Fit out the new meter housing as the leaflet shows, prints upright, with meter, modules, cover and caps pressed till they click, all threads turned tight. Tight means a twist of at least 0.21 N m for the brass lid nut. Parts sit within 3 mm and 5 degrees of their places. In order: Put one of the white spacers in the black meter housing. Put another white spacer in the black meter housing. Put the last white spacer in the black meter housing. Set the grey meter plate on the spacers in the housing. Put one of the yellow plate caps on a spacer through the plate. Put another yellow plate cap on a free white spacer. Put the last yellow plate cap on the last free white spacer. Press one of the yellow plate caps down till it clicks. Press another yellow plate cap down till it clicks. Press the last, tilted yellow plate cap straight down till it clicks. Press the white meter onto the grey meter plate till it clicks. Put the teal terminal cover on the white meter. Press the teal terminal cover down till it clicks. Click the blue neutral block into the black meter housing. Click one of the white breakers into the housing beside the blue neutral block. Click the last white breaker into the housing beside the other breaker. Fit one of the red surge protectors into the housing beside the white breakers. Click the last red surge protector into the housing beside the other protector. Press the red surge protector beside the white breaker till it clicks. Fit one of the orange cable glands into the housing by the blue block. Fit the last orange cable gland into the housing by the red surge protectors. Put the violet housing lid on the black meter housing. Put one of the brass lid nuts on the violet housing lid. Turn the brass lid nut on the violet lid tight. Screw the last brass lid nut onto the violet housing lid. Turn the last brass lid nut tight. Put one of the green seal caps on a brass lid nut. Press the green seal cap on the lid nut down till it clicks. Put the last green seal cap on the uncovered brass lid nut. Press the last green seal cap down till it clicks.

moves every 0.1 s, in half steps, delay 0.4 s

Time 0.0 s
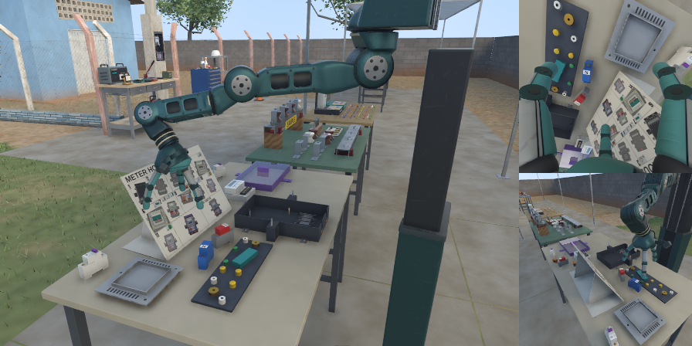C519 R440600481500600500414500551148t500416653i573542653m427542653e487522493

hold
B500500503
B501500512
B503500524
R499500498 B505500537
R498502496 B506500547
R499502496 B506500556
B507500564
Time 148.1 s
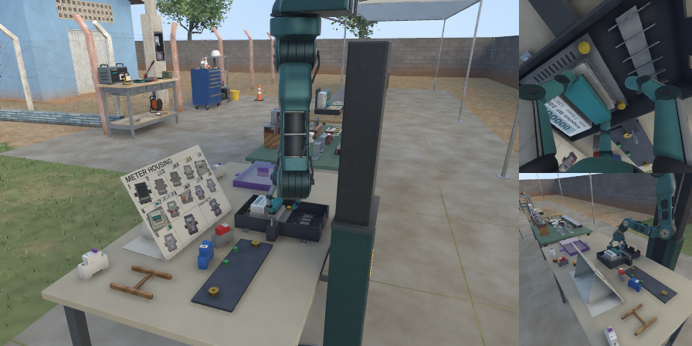C519 R522640556502600498516498401094t500441652i539523653m448530652e522586473

R501510502498500501500t500520499i489493498m525483497
R500510500t500516499i499500500m520486498
R499510498t500512500i509505502m515489499
R499512498t500510500i512507502m512491500
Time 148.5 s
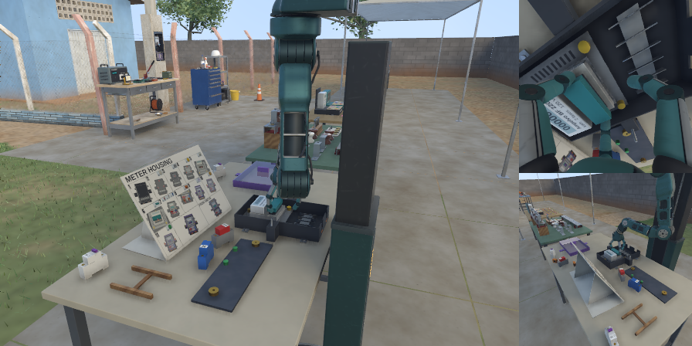C519 R522642556500600493518493402090t500441652i535520651m448530652e522587477

R499512498t500508500i511506502m510492500
R499510498t500507500i508505501m509493500
R500500500t500506500i506503500m508493500
Rm508493500
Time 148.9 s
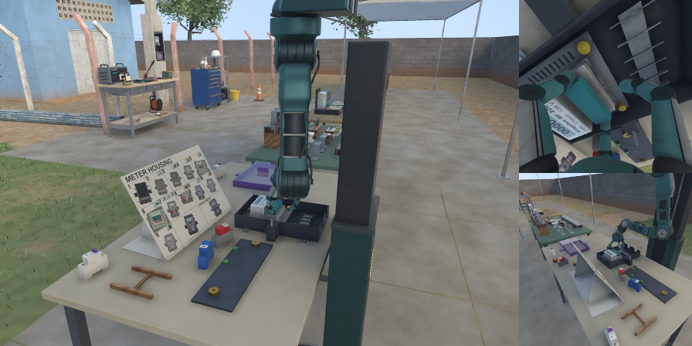C519 R522643556500600494517494402088t500441652i532519651m448530652e522587477

Rm508493500
Rm508493500
Rm509493500
R500500500500500500500m509493500
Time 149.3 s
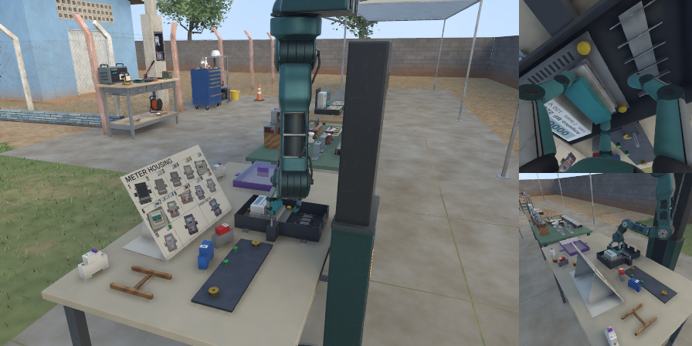C519 R522643556500600494517494402096t500441652i542524652m447531652e522587477

R499498498t500513500i492495499m518488499
R499496498498500501500t500521499i482490497m527482497
R500492500t500526497i478487495m533479494
R500490500t500523498i487492497m528482496
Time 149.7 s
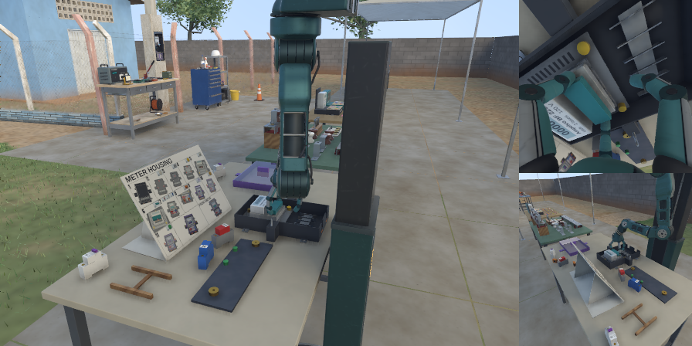C519 R522643556500600493517493402097t500441652i543525652m447531652e522587477

R500490500t500518499i501501501m521486498
R500492500t500514499i511506503m517488499
R500496500t500511500i514508504m513490500
Rt500509500i512507502m511491500
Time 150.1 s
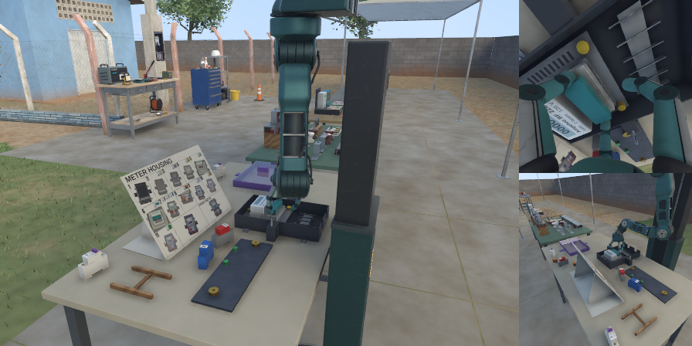C519 R522642556500600493517493402082t500441652i526515649m449530652e522587477

Rt500508500i509505501m509492500
Rt500507500i507504500m508493500
Rt500509500i502501500m511492500
Rt500513499i495497499m516488499
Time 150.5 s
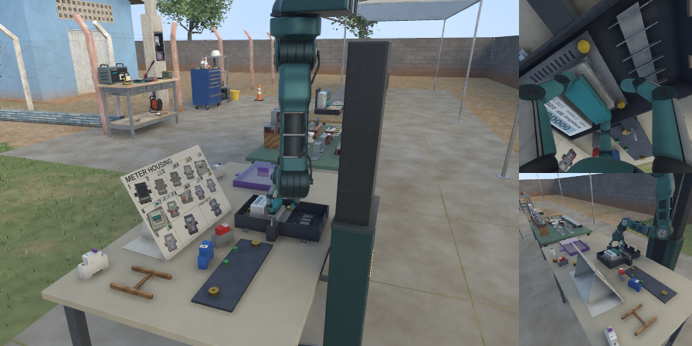C519 R522641556500600493517493402090t500441652i535520652m448530652e522587477

Rt500519498i486492497m524484497
Rt500524498i481489496m530481495
Rt500520498i489494498m526483496
Rt500514500i504502502m518487499
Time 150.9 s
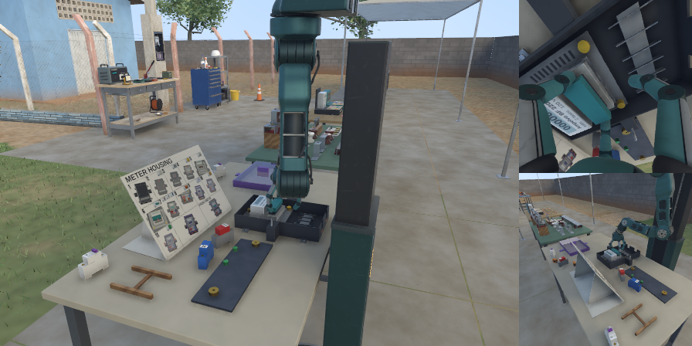C519 R522641556500600493517493402095t500441652i542524652m447530652e522587477

R499502498502502499500t500511500i512507503m514489500
R501504498504502499500t500509500i513508503m512491500
R502506499t500508500i510506501m510492500
R500508500t500507500i507504500m508493500
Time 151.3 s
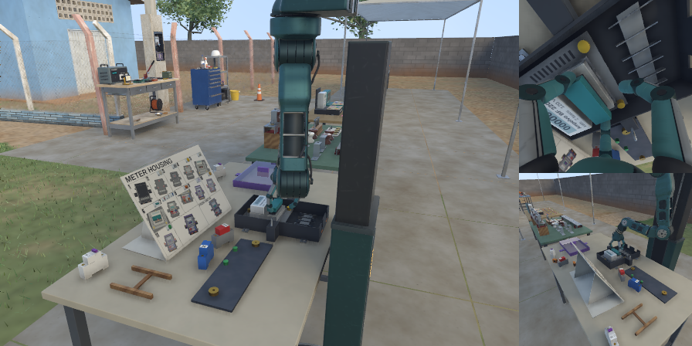C519 R522641556500600493517493402082t500442652i525515649m448530652e522587477

R500510500m509493500
R500510500t500511500i498499500m513490500
R500512500t500516499i490494498m520486498
R500512500t500522498i482490496m529481496
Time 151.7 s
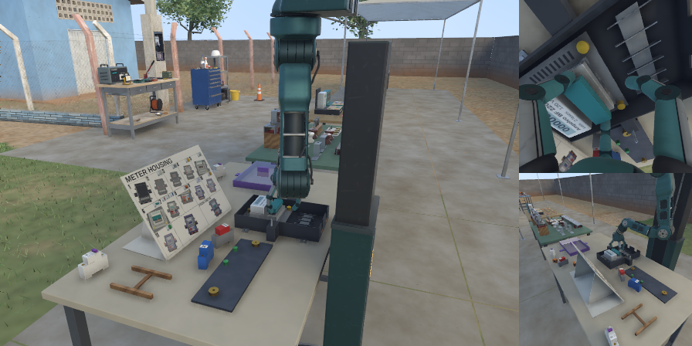C519 R522642556500600494516494402094t500441652i539523652m448530652e522586476

Rt500520498i487492497m527482496
R500500500498500501500t500513500i501500501m519487499
Rt500512500m519487499
Rm519487499
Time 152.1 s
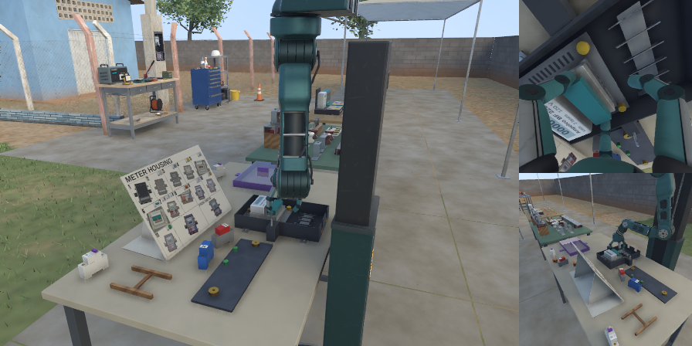C519 R522643556500600495517496401091t500442652i536521651m447531652e522586475

Rm519487499
Rm519487499
Rm519487499
R500500500498500499500t500509500i505503500m514490500
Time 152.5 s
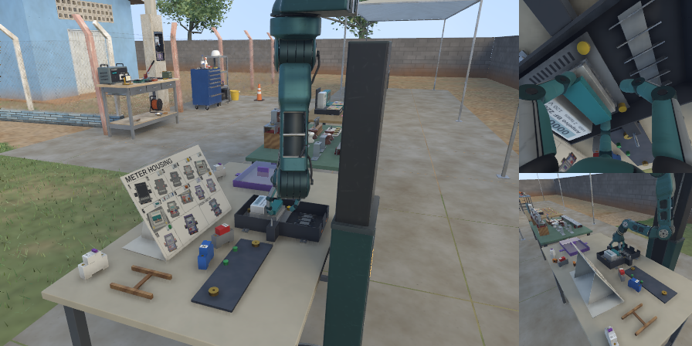C519 R522643556500600496517496401088t500442652i532519651m447531652e522586475

R500498500t500508500i507504501m512492500
R500494500t500506500i508505501m510493500
R500492500i506504500m509493500
R500490500t500508500i501501500m512492500
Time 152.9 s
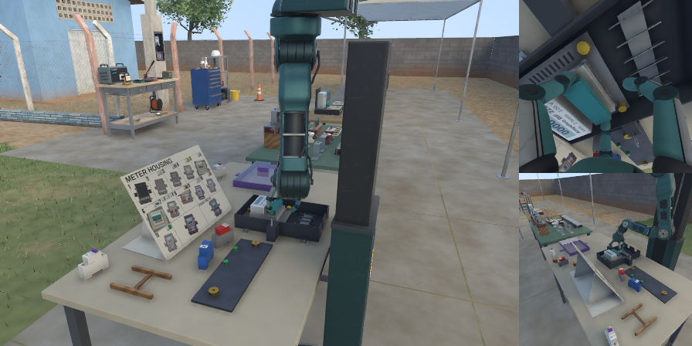C519 R522643556500600495517495401089t500442652i534519652m447530652e522586475

R500492500t500513500i494497499m517489499
Rt500519499i486492498m524484498
Rt500523498i483490496m529482496
Rt500519498i491495498m525484497
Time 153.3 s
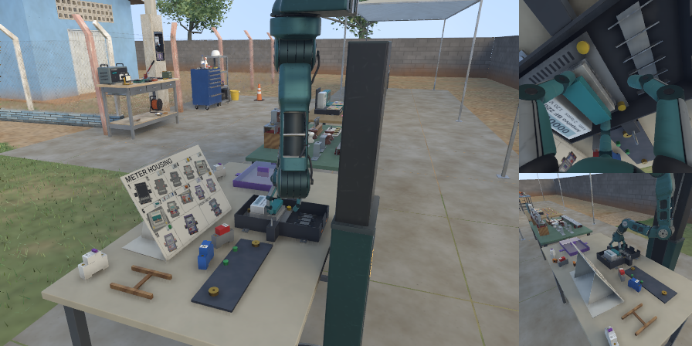C519 R522642556500600494517494402096t500441652i542524652m447531652e522586476

R500498500t500515499i502501500m519487498
Rt500512499i510506502m515490499
Rt500509500i512507503m513491500
Rt500508500i510506502m511492500
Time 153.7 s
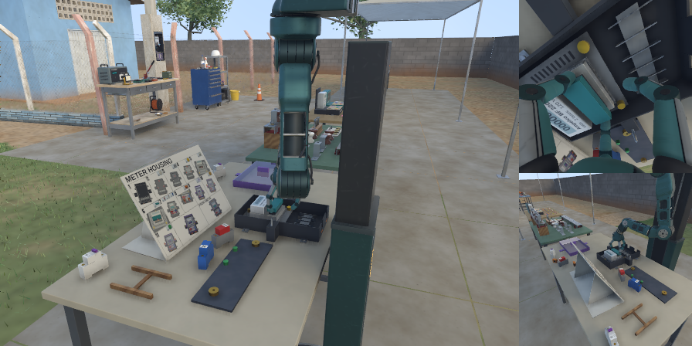C519 R522641556500600494517494402084t500442652i528516650m448530652e522586476

Rt500507500i507504501m509493500
Rt500508500m510493500
R500502500t500512500i498499500m514490500
R501504502t500516499i491495498m520487498
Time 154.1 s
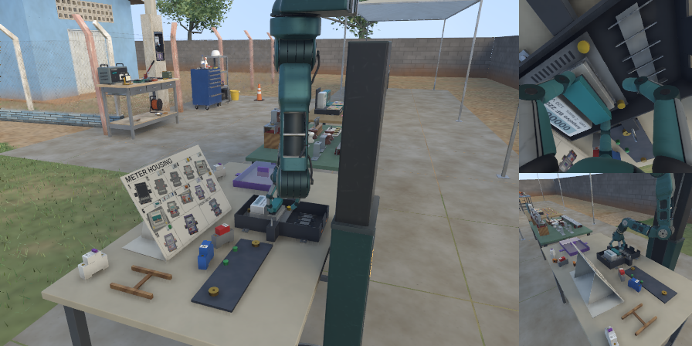C519 R522641556500600494517494402092t500441652i537521652m448530652e522586476

R501506502t500522498i484491496m526483496
R500508500t500520499i488493498m525484497
R500508500t500516499i499499500m519487498
R499506498502500499500t500512500i507504502m515489499
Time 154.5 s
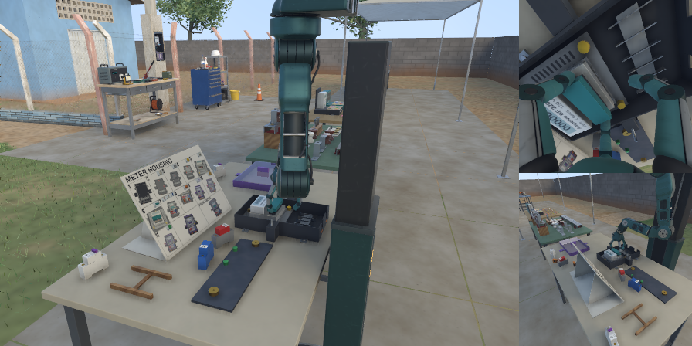C519 R522641556500600494517494402094t500441652i540523652m448530652e522586476

R500506500504500499500t500510500i511506502m512491500
R499506498506500498500t500508500i510506502m510492500
R499504498t500507500i508505501m509493500
R499502498502500499500m508493500
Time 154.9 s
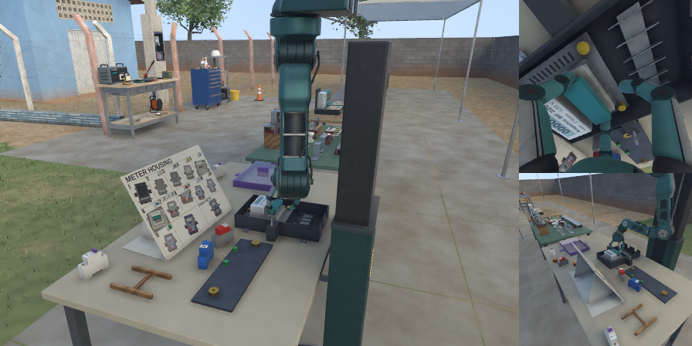C519 R522643556500600495517495402085t500441652i529517650m448530652e522586475

Rt500510500i499500500m512491500
Rt500515500i493496499m518488499
Rt500521499i485491497m525483497
Rt500512500i493496499m514491500
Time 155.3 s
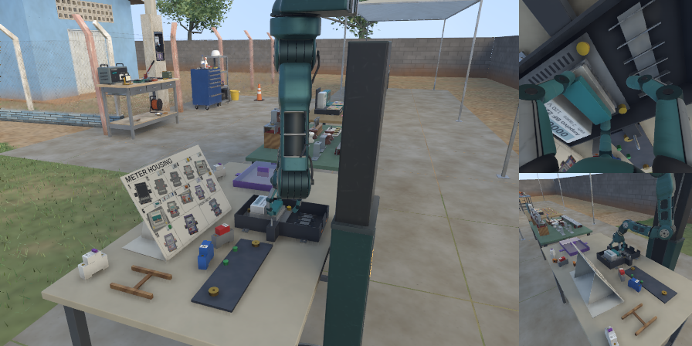C519 R522644556501600498517497401095t500441652i541523652m448530652e522586474

Rt500501500i505503501m501499500
Rt500498500i511507502m499501500
Rt500498500i511506501m498501500
Rt500498500i507504500m498501500
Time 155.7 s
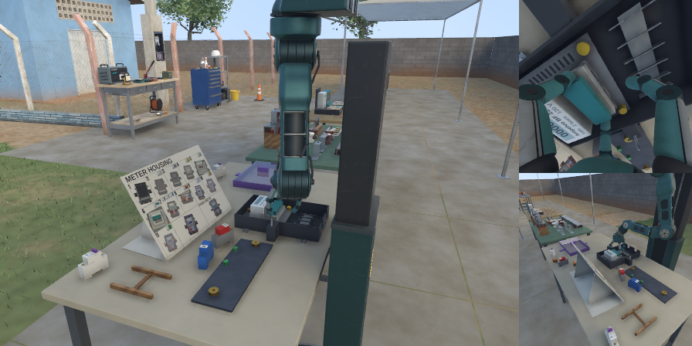C519 R522644556501600498516498401088t500442652i532519651m448530652e522586474

Rt500497500i505503500m498501500
Rt500492500i511506500m494504500
Rt500490500i515509500m493504500
Rt500494500m495503500
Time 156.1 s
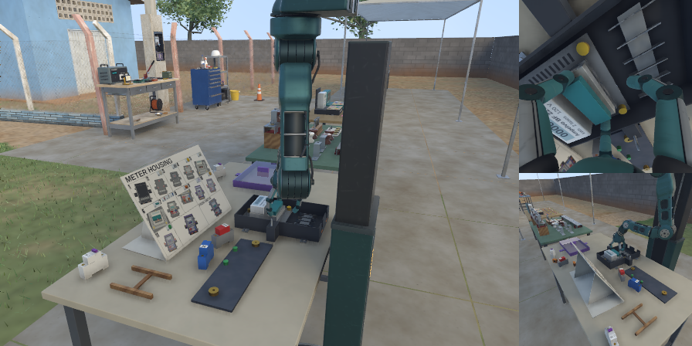C519 R522644556501600498516498401098t500439652i541524652m446531652e522586474

Rt500499500m499500500
Rt500502500m502499500
Rt500502500
hold
